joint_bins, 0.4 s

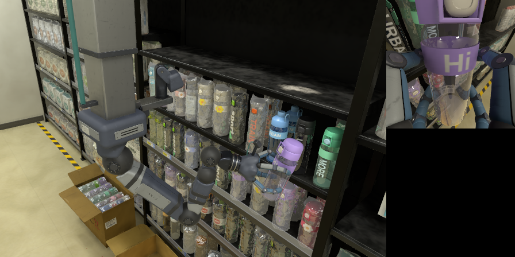R joints 47 42 130 1 -96 134, 386 -418 1188, 66 -71 -24, -63 -35 -69, 93, tips 0 -56 147, 53 2 147, 2 53 147, -53 -1 147. Torso joints 287. Base. Camera -455 -832 1768, 64 64 -42, 72 -70 2

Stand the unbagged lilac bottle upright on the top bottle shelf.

116 164 128 121 119 135 133 128 128 128 128 128 128 128 128 128 128 128 128 128 128 128 128
